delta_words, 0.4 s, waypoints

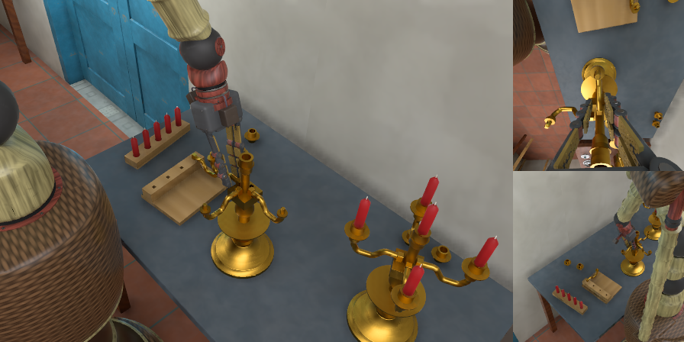R -20 718 730, 22 94 -25, 72 1 69, 25. Base. Camera 1700, 3 70 72, 100 -4 0

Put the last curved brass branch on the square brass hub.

R left 3 up 10 away 6 tipaway 0
